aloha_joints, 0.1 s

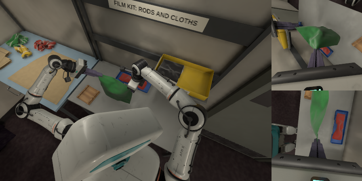R joints 130 -4 -110 72 139 -76 -23, 426 113 278, 1 17 -99, 100 -1 1, 2. L joints 111 96 -80 112 -59 79 -120, 414 354 316, 48 -52 -71, -42 57 -70, 2. Torso joints 326. Base. Camera 79 -79 973, 44 22 -87, 44 -90 -1
[1.942, 1.675, -1.404, 1.949, -1.033, 1.378, -2.100, 0.02, 2.275, -0.071, -1.918, 1.252, 2.419, -1.323, -0.409, 0.02, 0.326, 0.000, 0.000, 0.000]

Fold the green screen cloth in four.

[1.934, 1.668, -1.411, 1.925, -1.021, 1.374, -2.103, 0.00, 2.266, -0.097, -1.910, 1.189, 2.418, -1.375, -0.434, 0.00, 0.326, 0.000, 0.000, 0.000]
